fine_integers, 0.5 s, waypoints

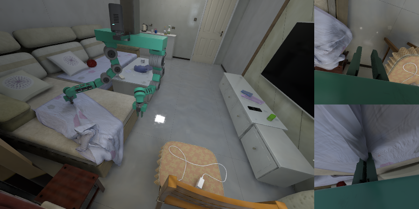R 258 -698 442, -22 -52 -83, 92 -40 1, 4. L 360 222 618, 1 0 -100, -3 100 0, 26. Base. Camera 1012 506 1334, -76 -16 -63, -28 96 9
25751,-69778,44220,22838,14900,-6975,439,36002,22222,61832,-486,31273,7,2576,0,0,0

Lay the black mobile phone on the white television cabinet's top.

16882,-86224,44617,21975,14823,-7755,0,35985,22118,61788,-486,31276,5,2576,-2,-5,-2
